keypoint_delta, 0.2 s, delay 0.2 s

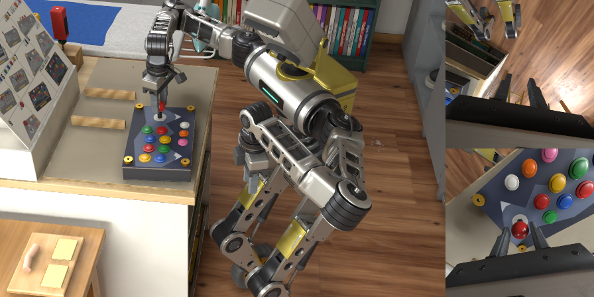R -149 1100 1481, 0 100 0, -39 0 -92, 41. L 108 1054 1107, 0 100 0, 22 0 -97, 34. Base. Camera 2071, 2 65 76, 100 -4 0

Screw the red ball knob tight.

R500500500447500497553500503 L500500500 B500500500
